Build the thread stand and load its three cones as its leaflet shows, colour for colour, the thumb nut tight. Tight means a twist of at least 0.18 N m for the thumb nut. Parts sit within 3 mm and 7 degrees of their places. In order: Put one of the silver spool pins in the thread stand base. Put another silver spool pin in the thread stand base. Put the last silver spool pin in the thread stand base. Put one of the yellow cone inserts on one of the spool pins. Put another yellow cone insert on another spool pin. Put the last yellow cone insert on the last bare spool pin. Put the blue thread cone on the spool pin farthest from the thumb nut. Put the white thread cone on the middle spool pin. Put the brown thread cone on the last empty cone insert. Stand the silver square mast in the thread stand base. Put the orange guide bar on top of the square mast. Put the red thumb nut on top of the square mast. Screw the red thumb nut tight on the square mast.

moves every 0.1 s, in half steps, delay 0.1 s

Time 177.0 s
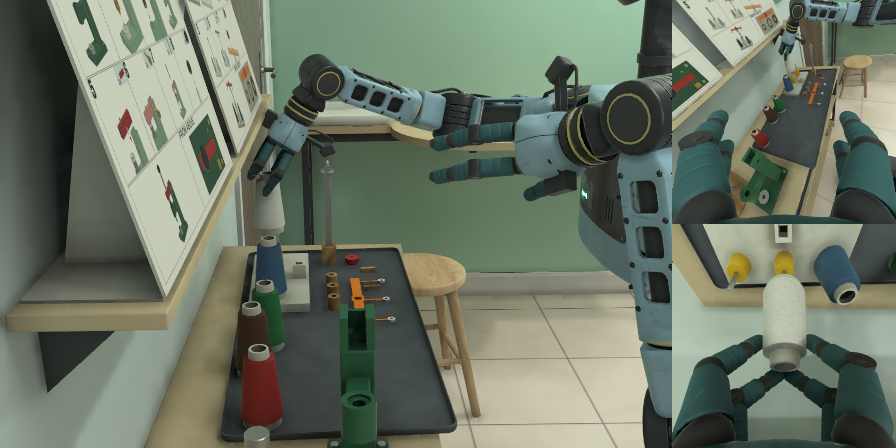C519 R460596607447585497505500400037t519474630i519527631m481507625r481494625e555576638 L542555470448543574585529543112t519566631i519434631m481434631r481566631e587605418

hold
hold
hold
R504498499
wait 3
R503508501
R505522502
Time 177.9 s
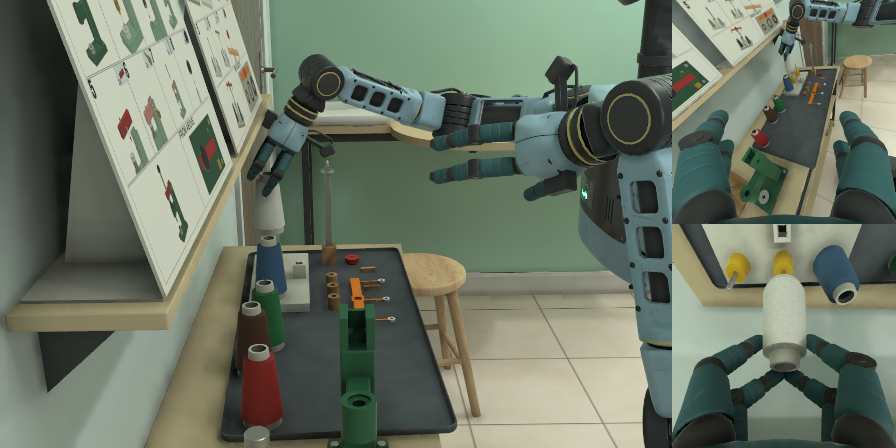C519 R460596607447585497505500400037t519474630i519527631m481507625r481494625e555576638 L542555470448542574585529543112t519566631i519434631m481434631r481566631e587605418

R505544502
R504564501
R503580501499500498500e510520505
R502588499
R503580501
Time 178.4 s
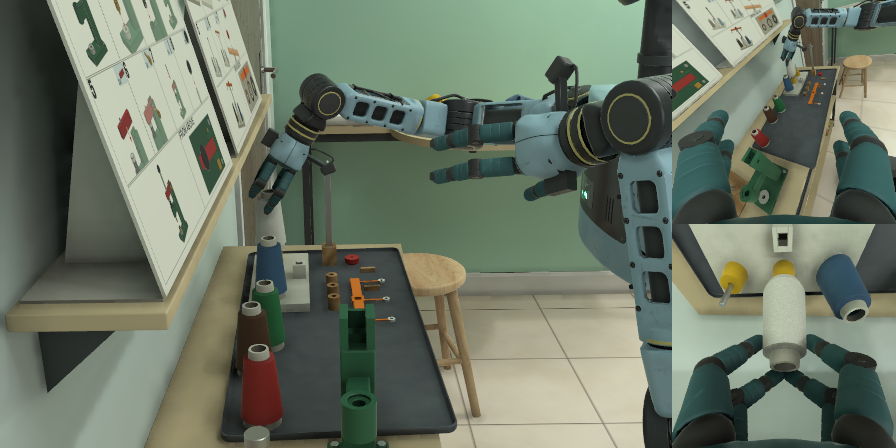C519 R460607607447585497505500400037t519474630i519527631m481507625r481494625e557579639 L542555470448543574585529543112t519566631i519434631m481434631r481566631e587605418

R504564501
R504552501
R504542499
R502528499
R502516499
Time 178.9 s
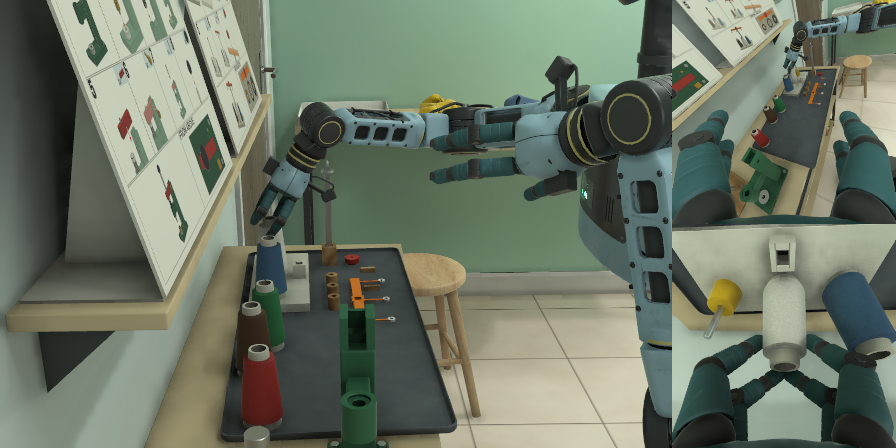C519 R460619607448585497505499400037t519474630i519527631m481507625r481494625e559583639 L542555470448543574585529543112t519566631i519434631m481434631r481566631e587605419

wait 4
Rt500513497i500479494m500497499r500503499
Rt500504499i500493499m500499500r500501500
Rt500499500i500501500m500501500r500499500
Rt500497500i500503500m500503500r500497500
Rt500495500i500505500m500505500r500495500
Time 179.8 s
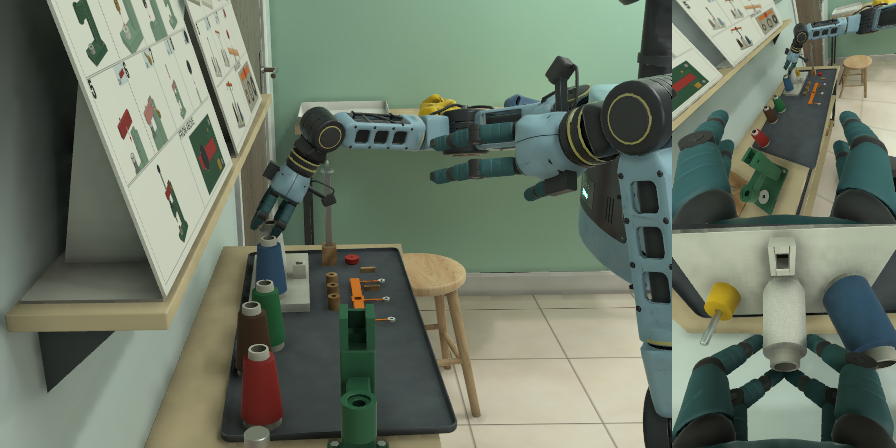C519 R460620607448585497505499400041t519473631i519529631m481508625r481493626e559583639 L542555470448542574585529543112t519566631i519434631m481434631r481566631e587605419

Rt500490500i500509500m500519504r500480504
Rt500493501i500506500m500521505r500479505
Rt500498500i500501499m500519504r500481504
Rr500489502
Rt500502500i500498500m500506501r500494501
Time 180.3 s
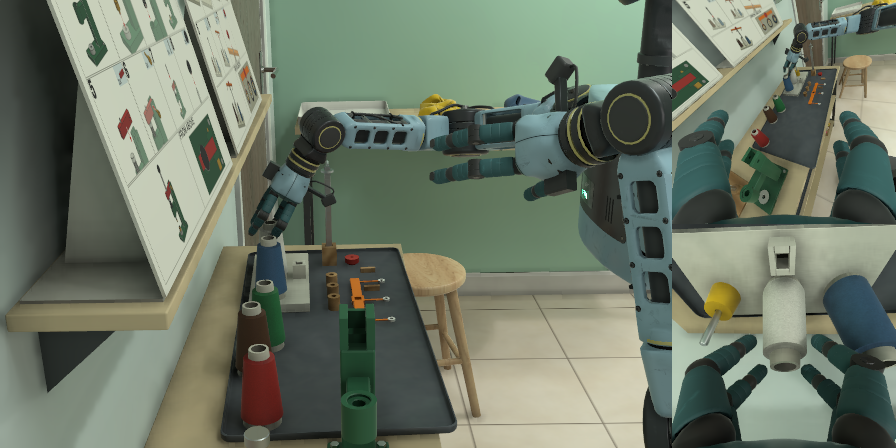C519 R460620607448585497505499400054t519465631i519535631m481530630r481470630e559583639 L542555470448542574585529543112t519566631i519434631m481434631r481566631e587605419

Rm500504501
Rr500498500
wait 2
R509476501t500498500i500502500m500502500r500497500
R516452498
R524426483m500502500
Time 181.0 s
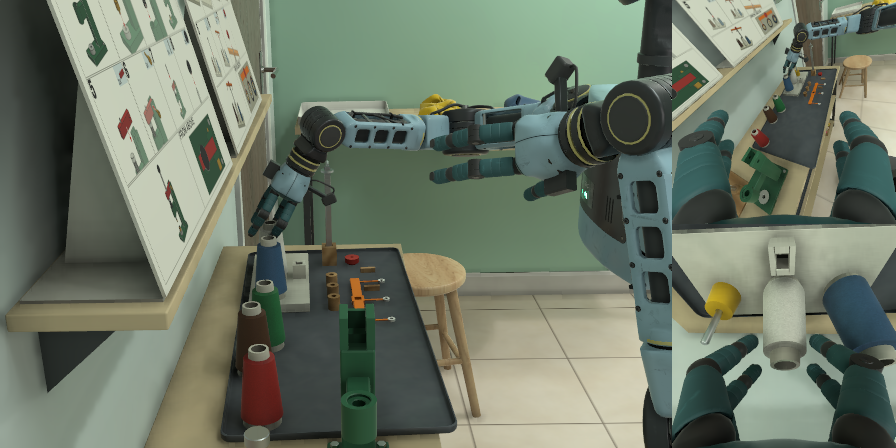C519 R461618607447585497505499400054t519465631i519535631m481535631r481465631e559582640 L542555470448543574585529543112t519566631i519434631m481434631r481566631e587605419

R525418459501498502500
R520434420501496502500
R511460385502492499500
R505484362502492499500
R503498350500492500500
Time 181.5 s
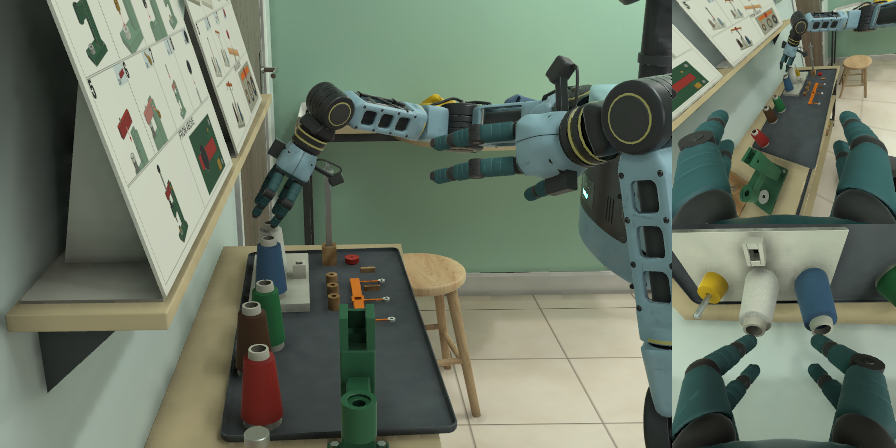C519 R464607595447585496507500400055t519464631i519536631m481536631r481464631e556580638 L542555470448543574585529543112t519566631i519434631m481434631r481566631e587605419

R502504348500492500500e441506426
R503508350500490500500e443504421
R505510349500490500500e446500416
R505512349501490502500e450504410
R506510347499490503500
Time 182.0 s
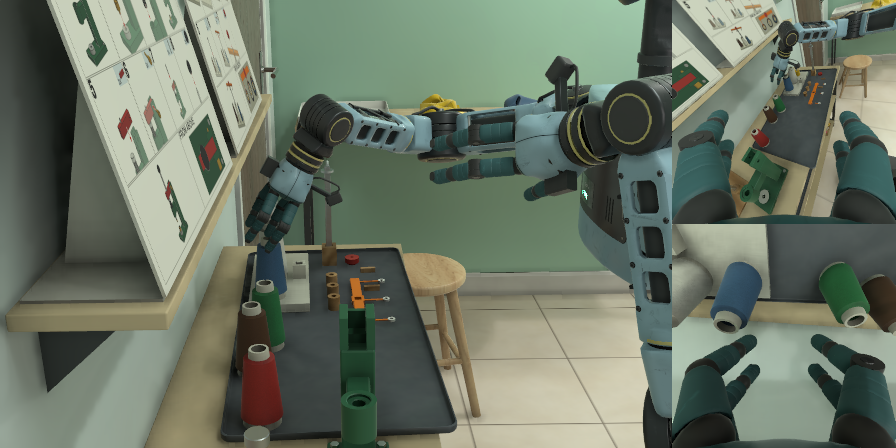C519 R464609566448585494513501401055t519464631i519536631m481536631r481464631e545581624 L542555470448543574585529543112t519566631i519434631m481434631r481566631e587605418

R506510347499490503500
R508512346498490501500
R506514349500490500500
R504520366
R501522393501494502500
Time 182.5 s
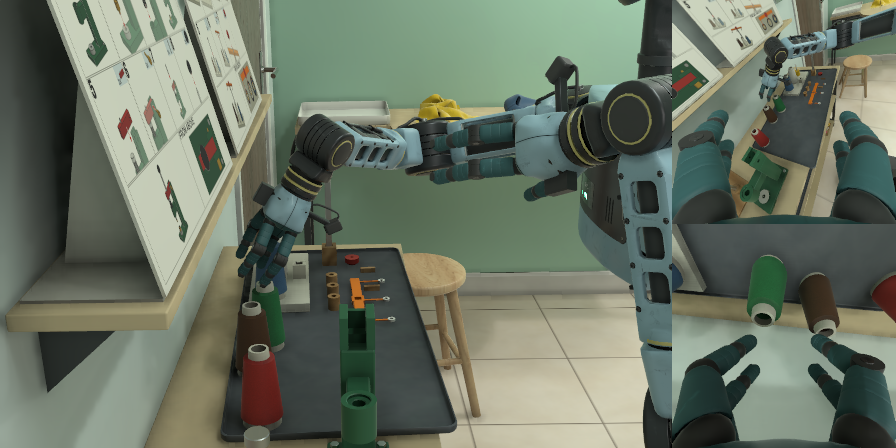C519 R464612533448585491519501402055t519464631i519536631m481536631r481464631e536582600 L542555470448543574585529543112t519566631i519434631m481434631r481566631e587605418

R501518432499494503500
hold
R502504489
hold
hold
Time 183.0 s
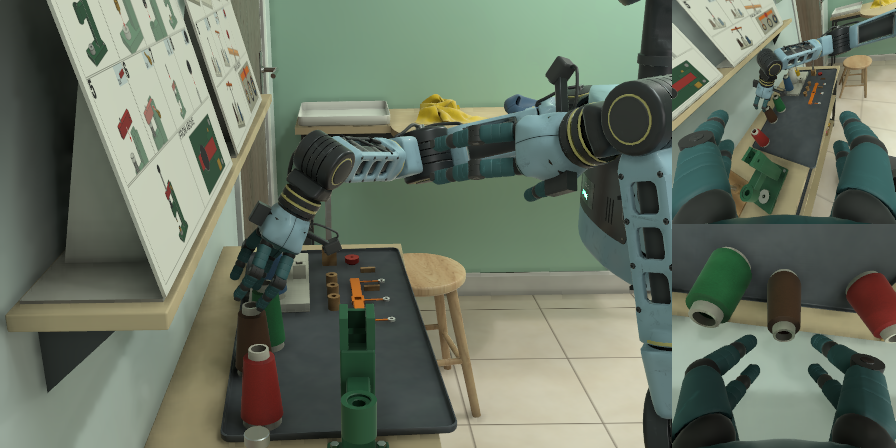C519 R464614525448585489522501402055t519464631i519536631m481536631r481464631e536582593 L542555470448542574585529543112t519566631i519434631m481434631r481566631e587605418

hold
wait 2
R501498504
R502498506
hold
hold
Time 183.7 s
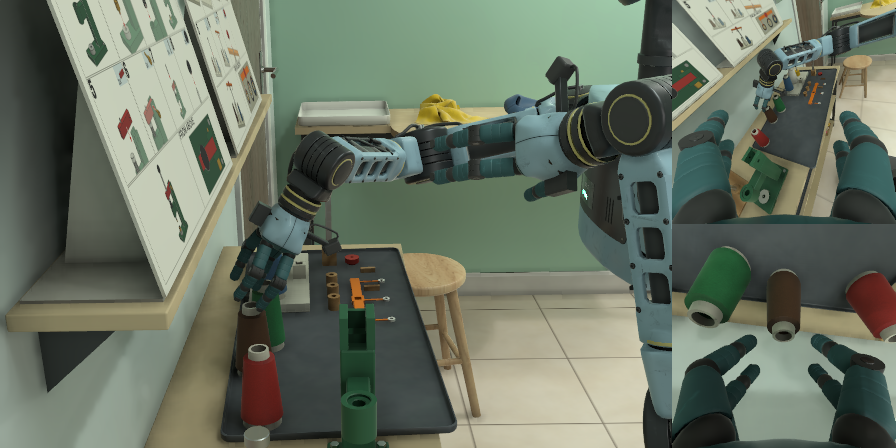C519 R464614525448585489522501402055t519464631i519536631m481536631r481464631e536582593 L542555470448542574585529543112t519566631i519434631m481434631r481566631e587605418

hold
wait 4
R496518501
R491536499
R489548498
R489548498
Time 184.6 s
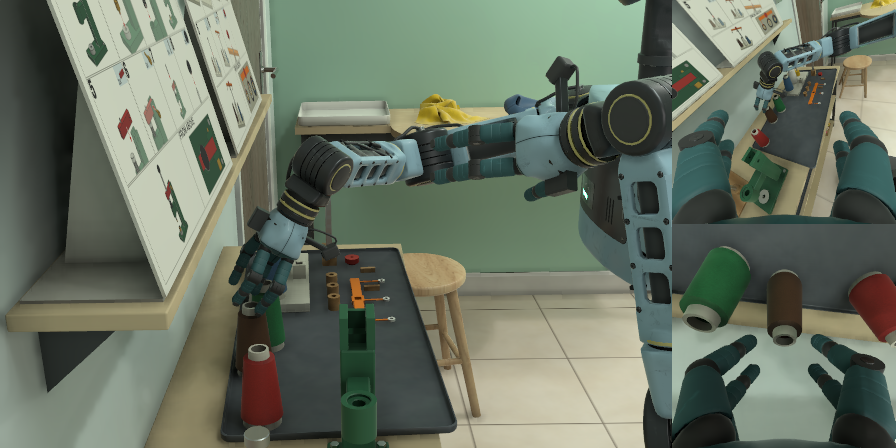C519 R463617525448585489522501402055t519464631i519536631m481536631r481464631e536583593 L542555470448542574585529543112t519566631i519434631m481434631r481566631e587605418

R491542499
R494532500
R496522501498502501500
hold
hold
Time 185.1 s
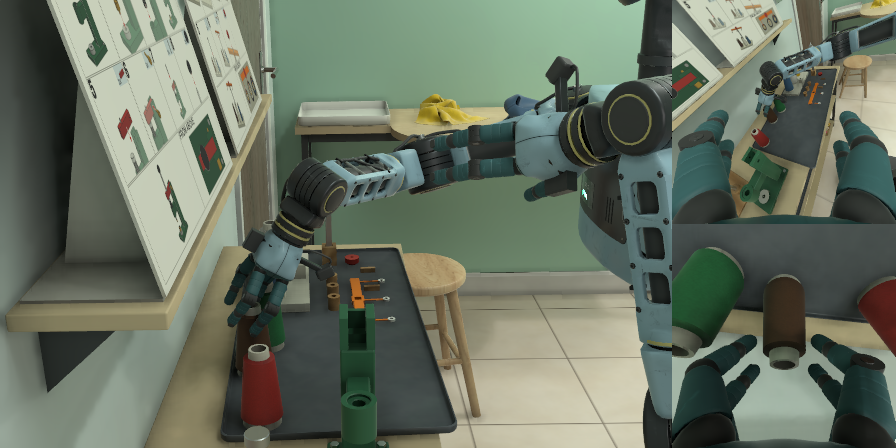C519 R461625524448585489521500402055t519464631i519536631m481536631r481464631e537586591 L542555470448542574585529543112t519566631i519434631m481434631r481566631e587605418

R501500502500500500500
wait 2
Rt500506500i500494500m500494500r500506500
Rt500512500i500488500m500488500r500512500
Rt500512500i500488500m500488500r500512500
Rt500502499i500496499m500496499r500504499
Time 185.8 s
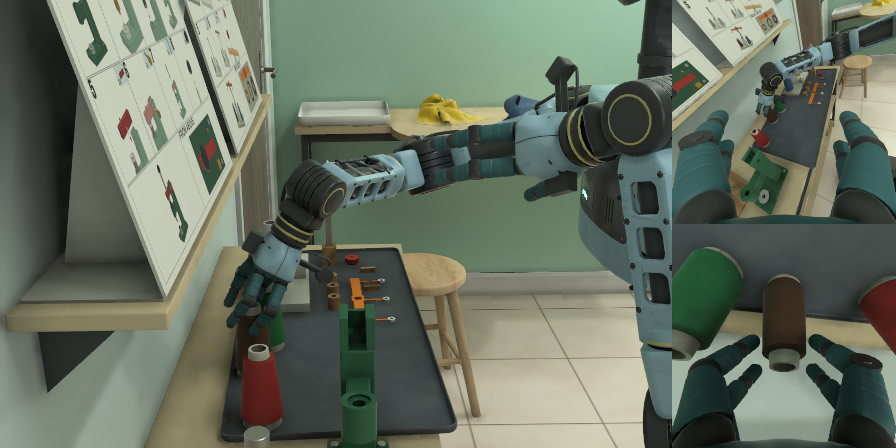C519 R461625524448585489521500402045t519470631i519531631m481531631r481469631e537586591 L542555470448542574585529543112t519566631i519434631m481434631r481566631e587605418

Rt500506498i500488497m500490497r500510497
Rt500513496i500479493m500483494r500517494
Rt500516495i500475492m500479493r500521493
Rm500486495r500514495
Rt500518495i500473491m500490497r500510497
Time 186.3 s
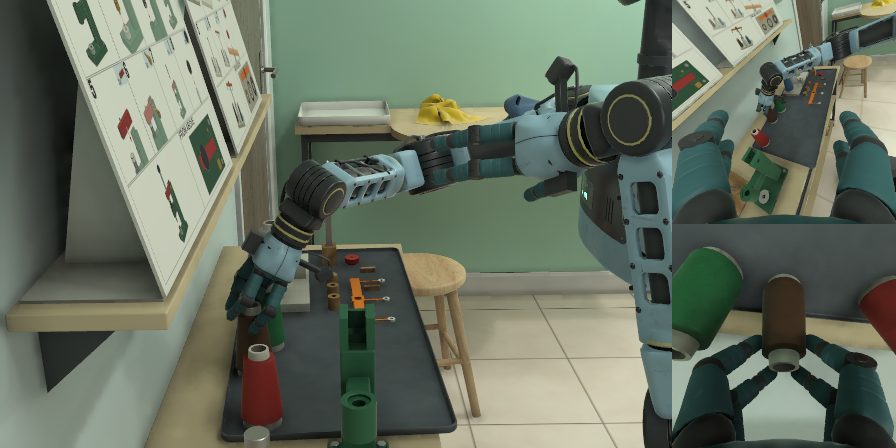C519 R461625524448585489521500402038t519473630i519527631m481512626r481488626e537586591 L542555470448542574585529543112t519566631i519434631m481434631r481566631e587605418

Rm500496499r500504499
hold
hold
R510478503500502500500
R524458506500504500500
R553442523500508500500
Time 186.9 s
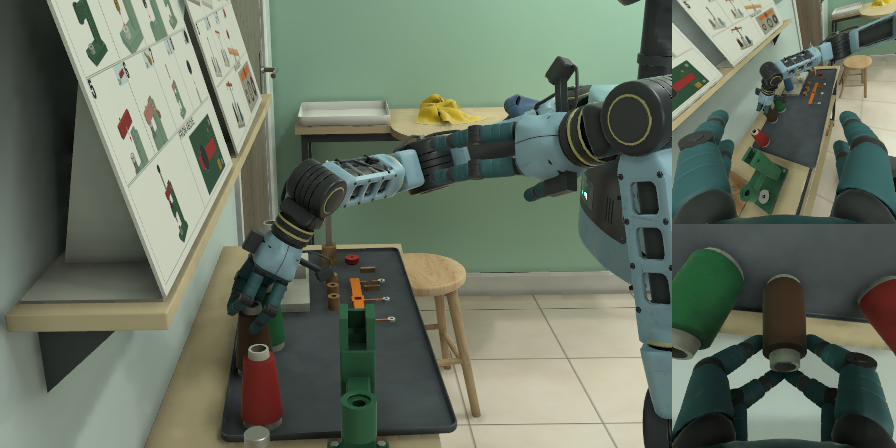C519 R462624524448585489521500402037t519474630i519527631m481506625r481493625e537586591 L542555470448542574585529543112t519566631i519434631m481434631r481566631e587605418

R582438543500510500500e505492566
R592440564500512500500e510492586
R587442581499512498500
R571444595499512498500
R557446605499512498500
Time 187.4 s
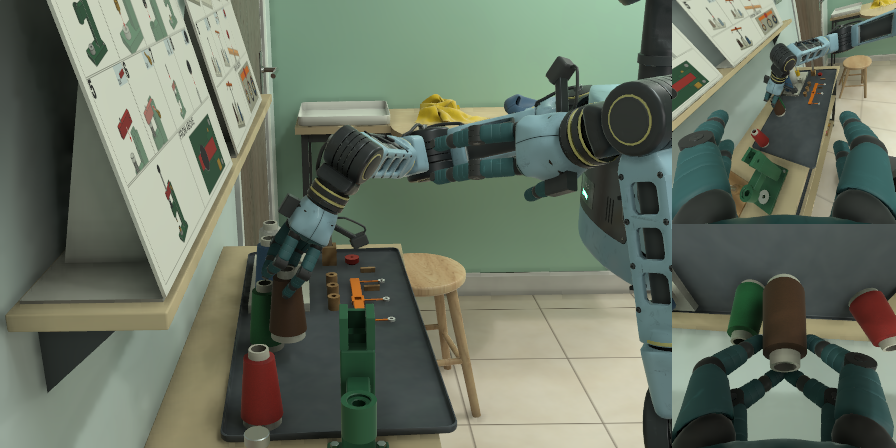C519 R476612534447584492514500401037t519474630i519528631m481506625r481493625e538584603 L542555470448542574585529543112t519566631i519434631m481434631r481566631e587605419

R541444617501512497500
R530442628501512497500
R513442636501510497500
R504442639502510499500
R492446641500510500500
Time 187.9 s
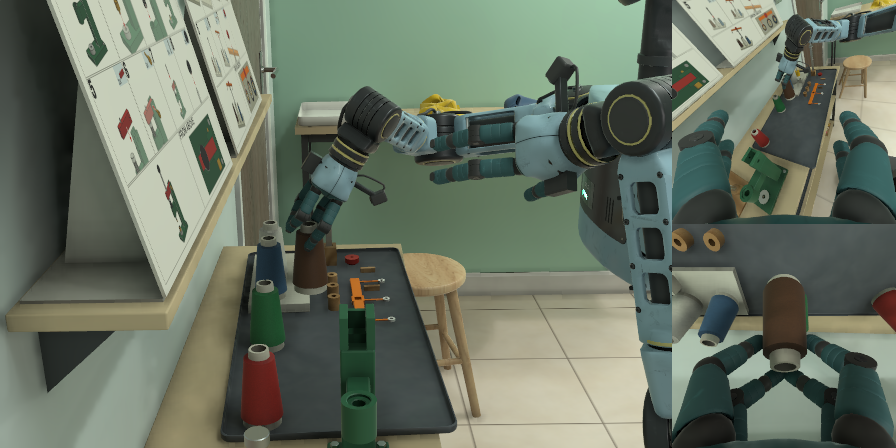C519 R482602556447585495507499400037t519474630i519528631m481506625r481493625e544582621 L542555470448542574585529543112t519566631i519434631m481434631r481566631e587605419

R484448642500510500500
R476454643500510500500
R471458643502510499500
R464462641502510499500
R460468640500510500500
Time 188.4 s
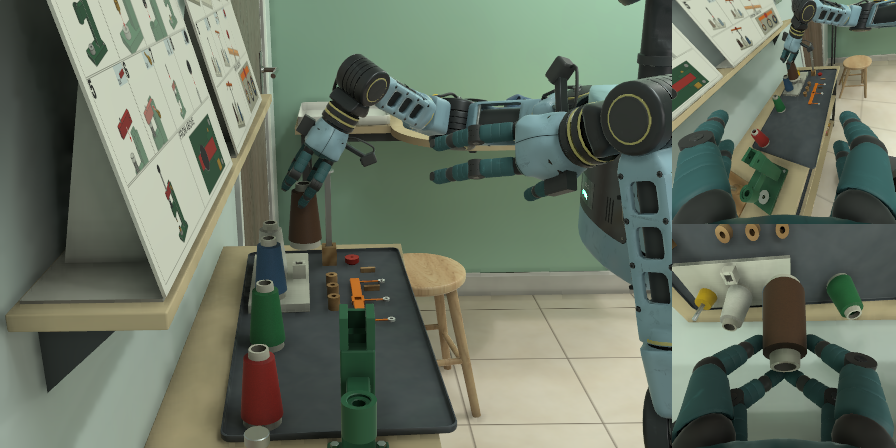C519 R478593583447585499501499400037t519474630i519528631m481506625r481493625e553578635 L542555470448542574585529543112t519566631i519434631m481434631r481566631e587605418

R456474637500510500500
R453482634500510500500
R451492629501510502500e517484517
R451500622501510502500
R451512616501512502500
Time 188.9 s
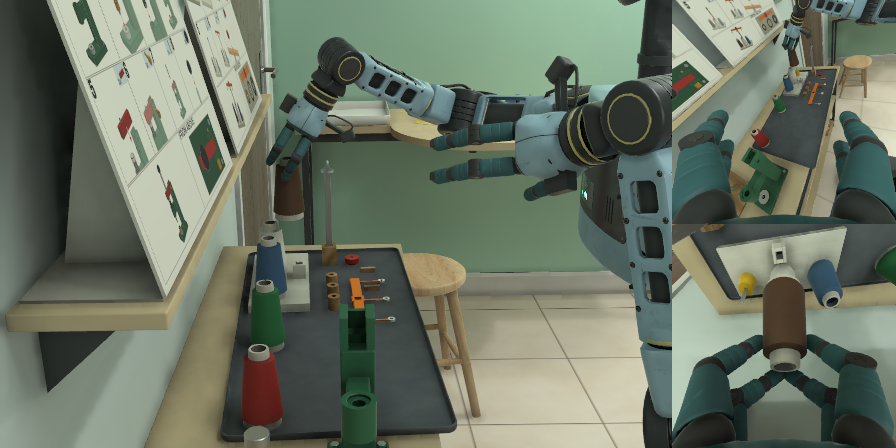C519 R468589609447585501495499400037t519474630i519528631m481506625r481493625e558575641 L542555470448542574585529543112t519566631i519434631m481434631r481566631e587605418

R454522606503512501500
R461536587503512501500
R470542564503510501500
R482534538501508502500
hold
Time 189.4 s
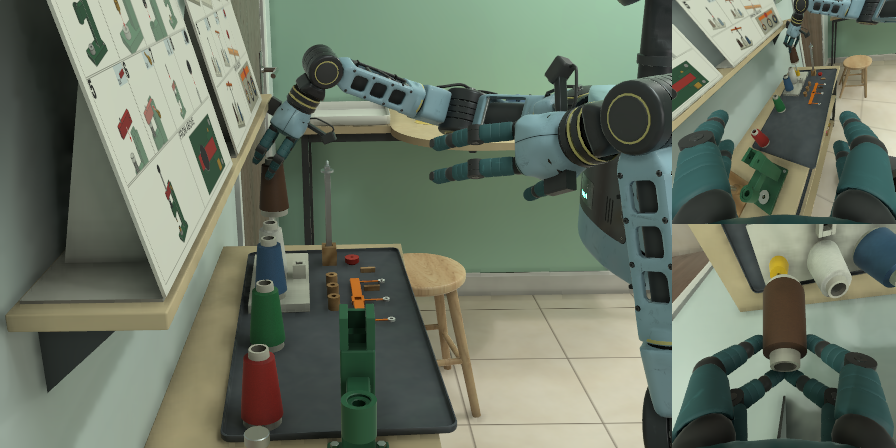C519 R460596628447585506488499401037t519474630i519528631m481506625r481493625e559575642 L542555470448543574585529543112t519566631i519434631m481434631r481566631e587605418

hold
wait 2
R502498499
hold
R501498497
R502496495
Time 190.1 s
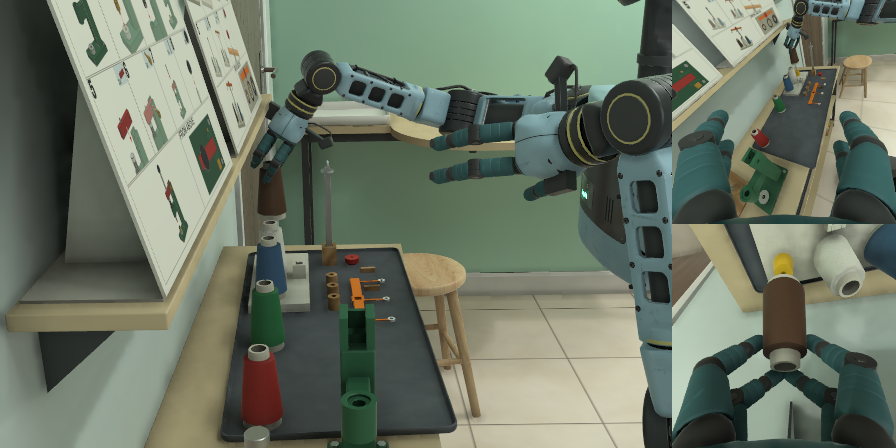C519 R459597629447585506487499401037t519474630i519528631m481506625r481493625e559575642 L542555470448543574585529543112t519566631i519434631m481434631r481566631e587605418

hold
hold
R502498499
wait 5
R503508501
R503522503499500498500
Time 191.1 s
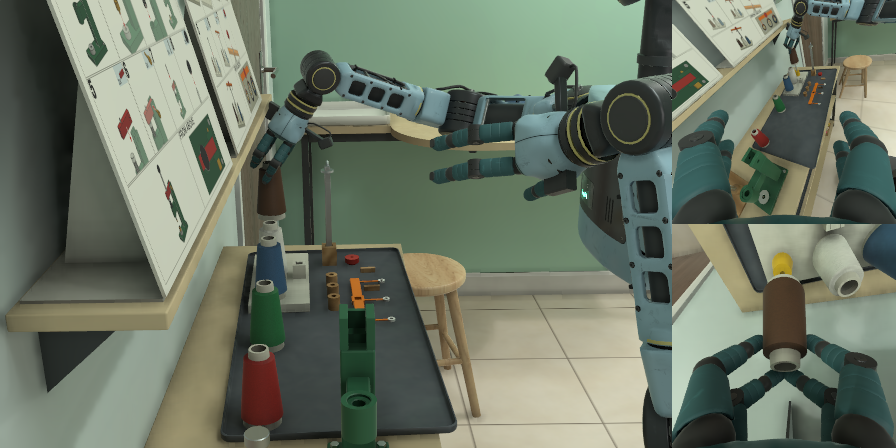C519 R459597628447585506487499401037t519474630i519528631m481506625r481493625e559575641 L542555470448543574585529543112t519566631i519434631m481434631r481566631e587605418

R503544503
R503564501
R503580501
R504586499
R504576499
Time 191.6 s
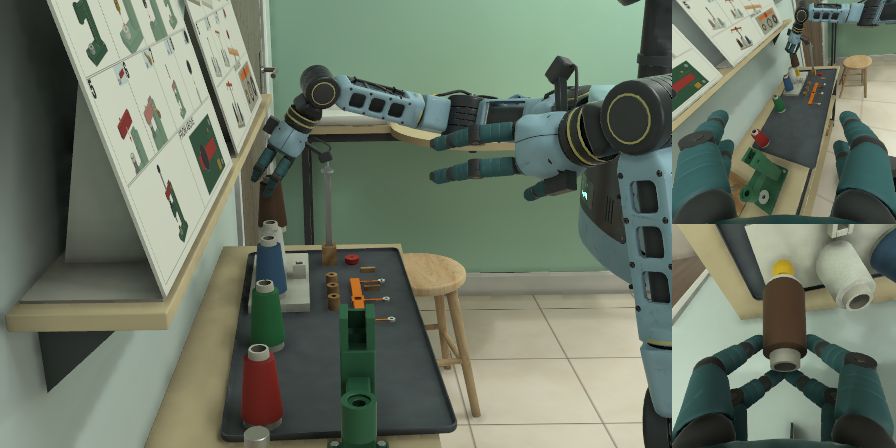C519 R459605629448585506487499401037t519474630i519528631m481506625r481493625e560578642 L542555470448543574585529543112t519566631i519434631m481434631r481566631e587605418

R504562499
R503550501
R503542501
R502528499
R504514499
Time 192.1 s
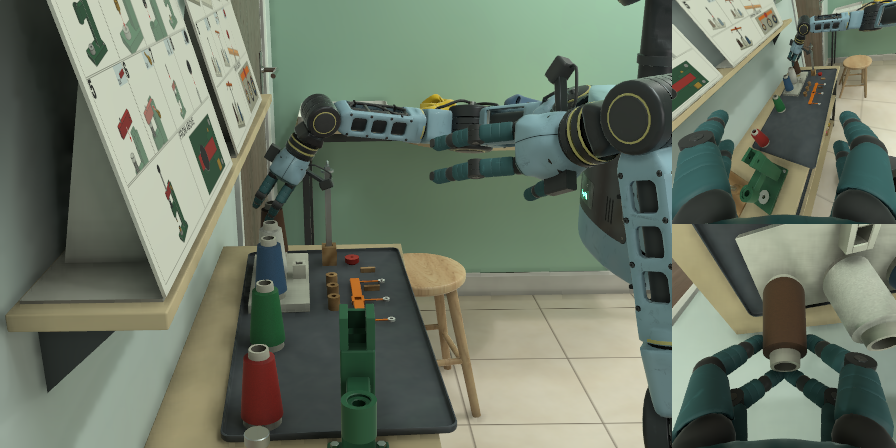C519 R459618629448585506487499401037t519474630i519528631m481506625r481493625e562582642 L542555470448543574585529543112t519566631i519434631m481434631r481566631e587605418

hold
R504500499
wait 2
Rt500508498i500485496m500498499r500502499
Rt500501500i500501500m500501500r500501500
Rt500498500i500502500m500502500r500498500
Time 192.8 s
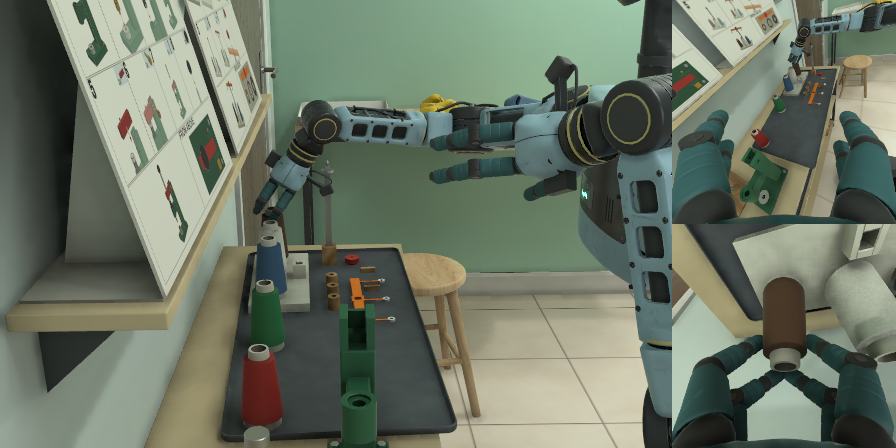C519 R459620629448585506487499401038t519474630i519528631m481507625r481493625e562582642 L542555470448543574585529543112t519566631i519434631m481434631r481566631e587605418

Rt500496500i500504500m500504501r500496501
Rt500491500i500508500m500516503r500483503
Rt500491501m500520505r500479505
Rt500497501i500503500m500519504r500481504
Ri500499500m500513503r500487503
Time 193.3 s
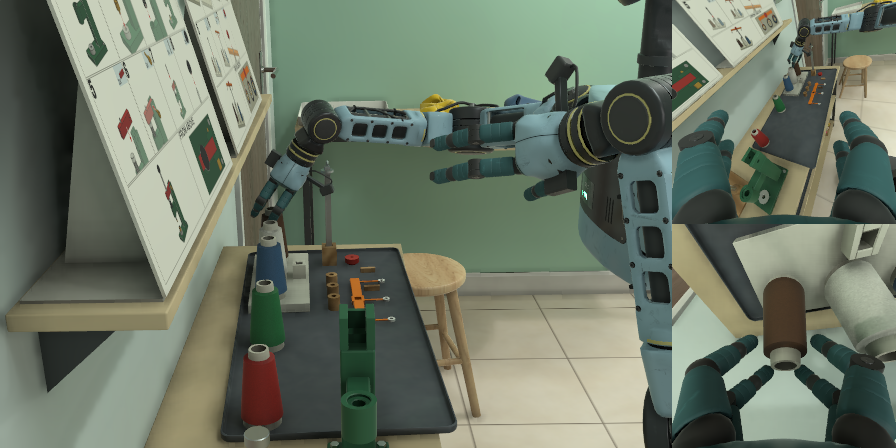C519 R459620629448585506487499401055t519464631i519536631m481523629r481477629e562582642 L542555470448542574585529543112t519566631i519434631m481434631r481566631e587605418

Rm500508501r500492501
Ri500498500
Rm500503500
Rr500498500
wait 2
R506482500
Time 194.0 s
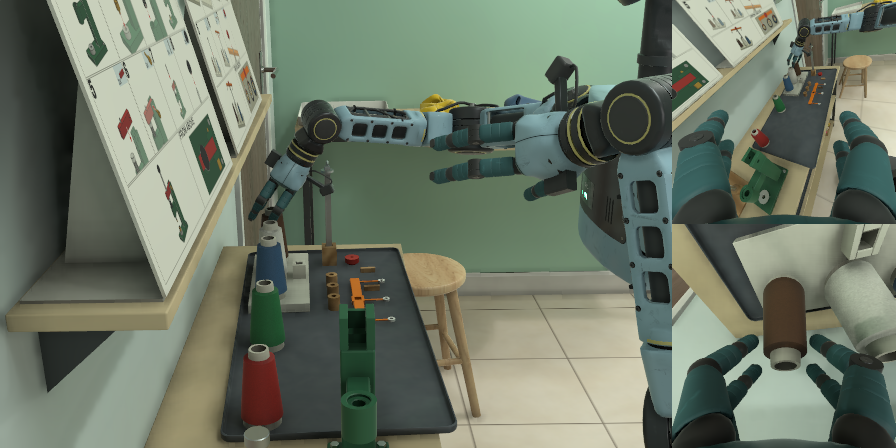C519 R459620629448585506487499401052t519466631i519534631m481533631r481466631e562582642 L542555470448543574585529543112t519566631i519434631m481434631r481566631e587605418

R512464498
R518440498
R527426499
R550420507501494496500
R575424517500488489500
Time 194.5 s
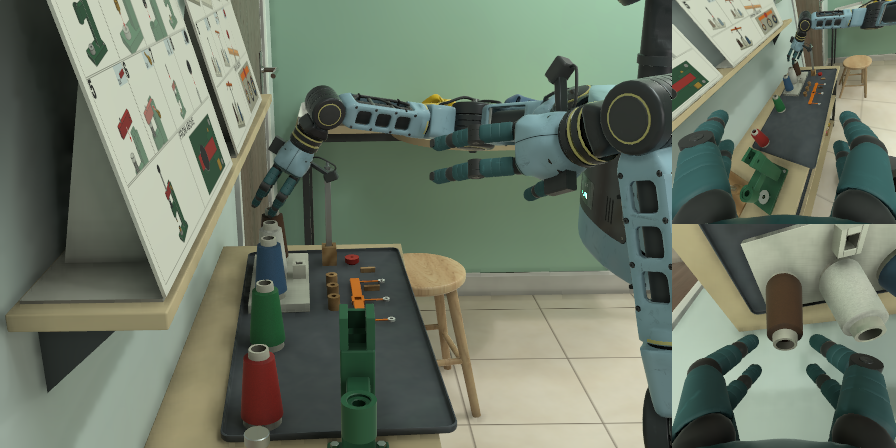C519 R462612628448585506487499401052t519466631i519534631m481534631r481466631e563580644 L542555470448542574585529543112t519566631i519434631m481434631r481566631e587605418

R586438526499480481500
R589450527500476477500
R591454527500474477500
R594456523501478478500
R589464521500482483500
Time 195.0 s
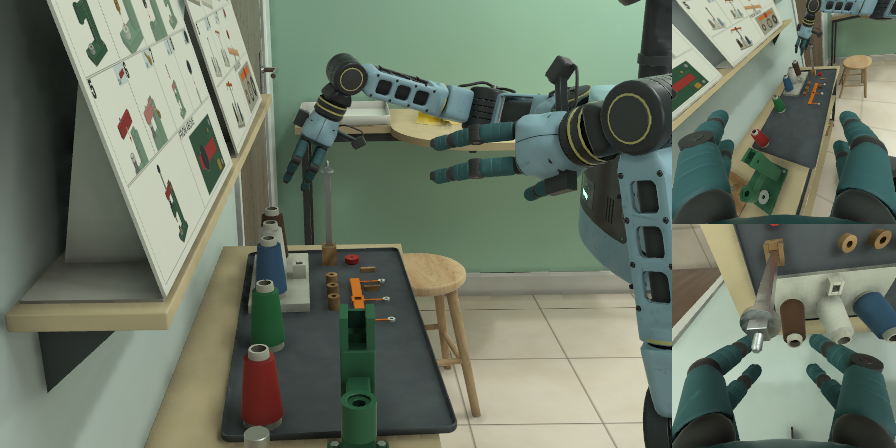C519 R479600633458591500501500400052t519466631i519534631m481534631r481466631e573574651 L542555470448542574586529543112t519566631i519434631m481434631r481566631e587605418

R576476517499486485500
R552488513
R530496506500494494500
hold
hold
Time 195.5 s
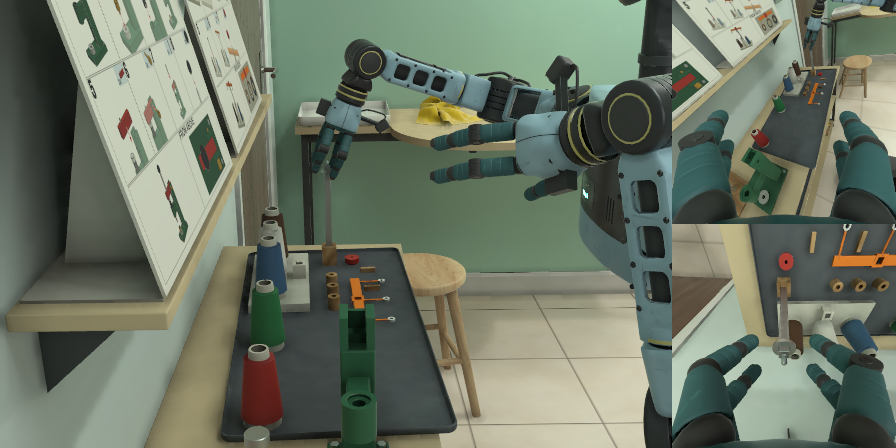C519 R489597636463593498507500400052t519466631i519534631m481534631r481466631e580571654 L542555470448542574585529543112t519566631i519434631m481434631r481566631e587605418

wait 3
R502498499
hold
hold
R497514499t500512500i500488500m500488500r500512500
R491530499
R487540500t500504499i500494499m500494499r500506499
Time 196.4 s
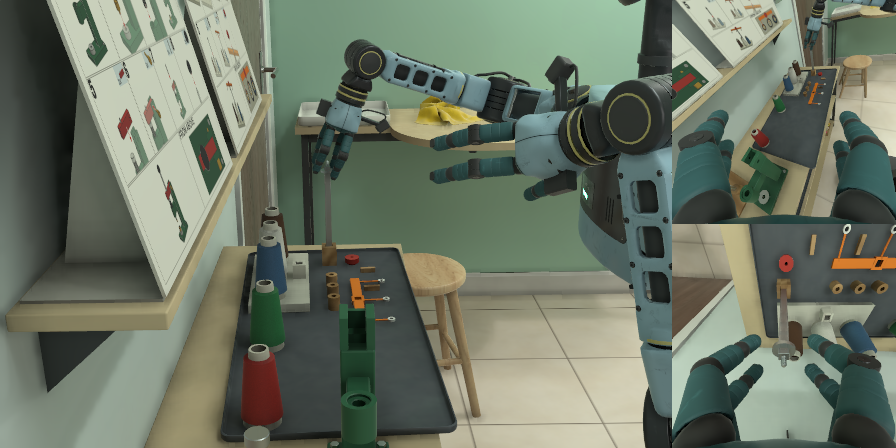C519 R489598636464593497507500400041t519472632i519529631m481529631r481471631e580571654 L542555470448543574585529543112t519566631i519434631m481434631r481566631e587605418

R487542498t500514495i500478493m500478493r500522493e497504499
R489536500t500505499i500493499m500494499r500506499
R491528499t500514496i500481493m500481494r500518494
R496518499t500495502i500508503m500508503r500492503
Ri500509503
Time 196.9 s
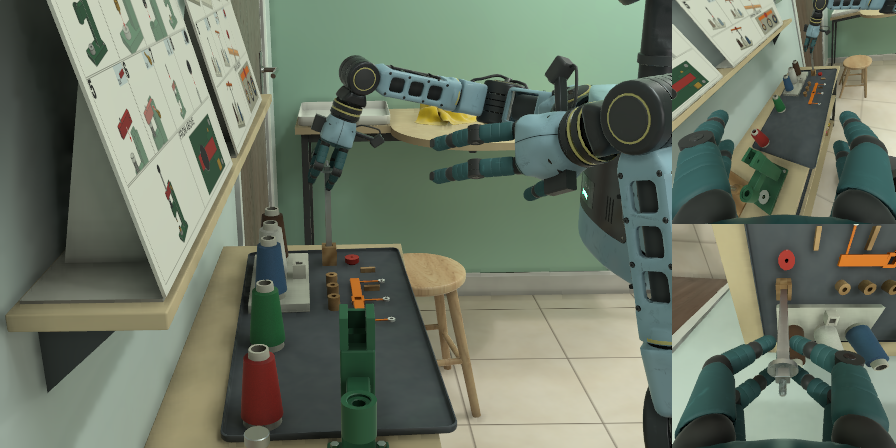C519 R486605635464593497507500400009t519486628i519511627m481510627r481489627e579572653 L542555470448543574585529543112t519566631i519434631m481434631r481566631e587605419

Rt500491503i500512504r500489504
Rt500497501i500505501
hold
hold
hold
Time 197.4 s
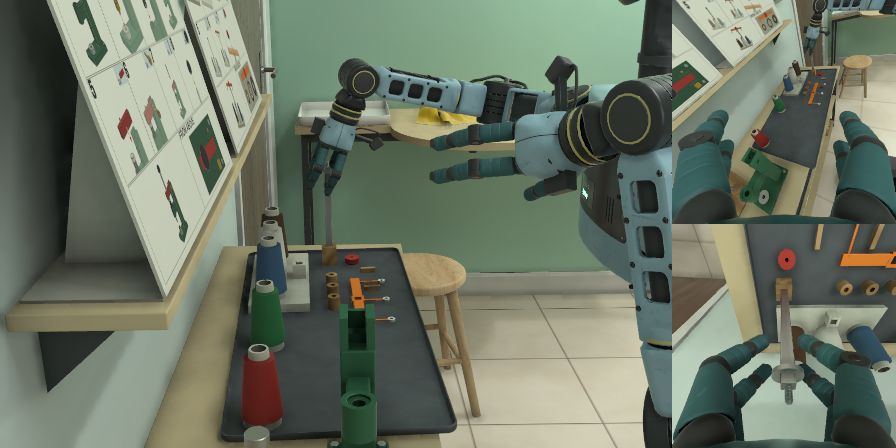C519 R486606635464593497507500400028t519478631i519522631m481522631r481478631e579572653 L542555470448543574585529543112t519566631i519434631m481434631r481566631e587605419

Rt500502500i500498500m500498500r500502500
Rt500505500i500496500m500495500r500505500
Ri500496500
R502498499t500505500i500496500m500495500r500505500
Rt500505500i500496500m500495500r500505500
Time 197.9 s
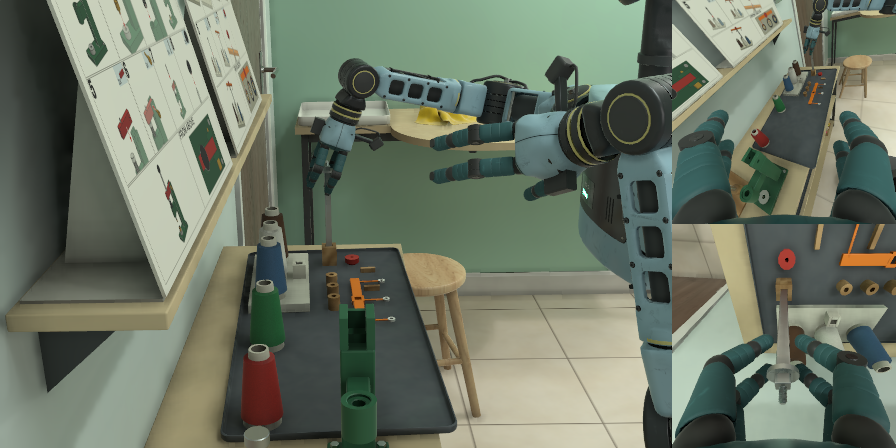C519 R486606635464593497507500400020t519482631i519519631m481518631r481482631e579572653 L542555470448543574585529543112t519566631i519434631m481434631r481566631e587605419

Rt500505500i500496500m500495500r500505500
Rt500505500i500496500m500495500r500505500
Rt500505500i500496500m500495500r500505500
Rt500505500i500496500m500495500r500505500
Rt500499500i500501500m500495500r500505500
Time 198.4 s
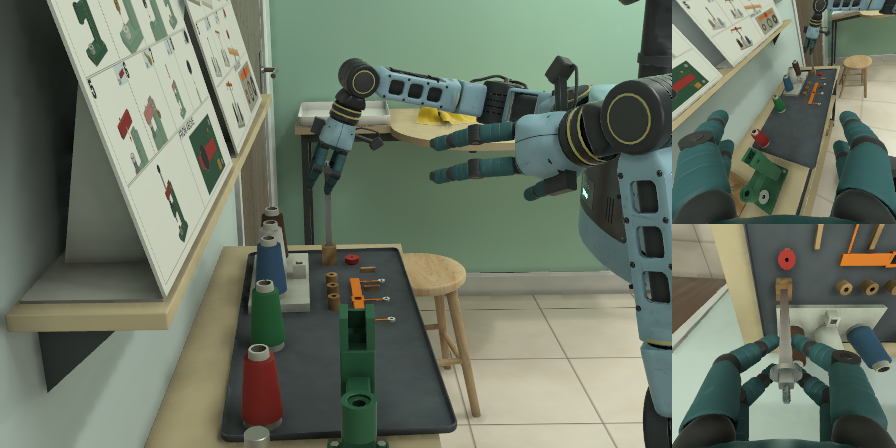C519 R486606635464593497507500400009t519489631i519514631m481511631r481489631e579572653 L542555470448543574585529543112t519566631i519434631m481434631r481566631e587605419

Rm500495500r500505500
Rt500503499i500497499m500499500r500501500
Rt500510496i500487495m500491495r500509495
Rt500515494i500479491m500483490r500517490
Rt500517492i500475487m500479487r500522487
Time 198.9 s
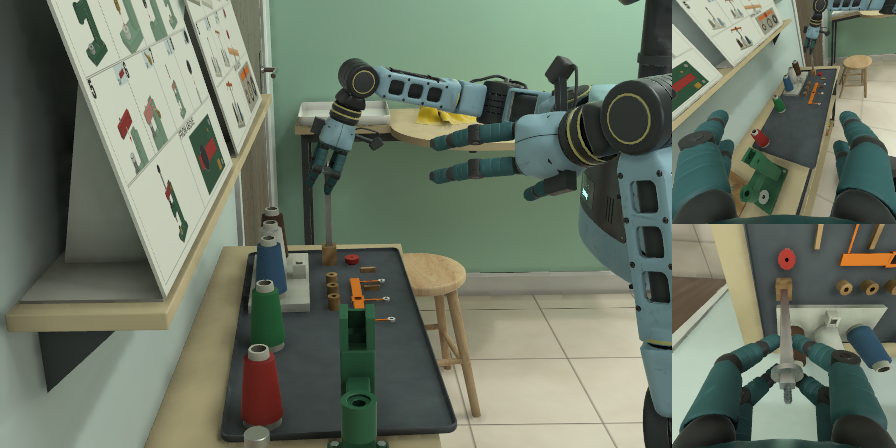C519 R486606635464593497507500400007t519491631i519514631m481506630r481494630e579572653 L542555470448543574585529543112t519566631i519434631m481434631r481566631e587605419

Rr500520488
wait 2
R502488499
R502476499
R502462499
R502456499
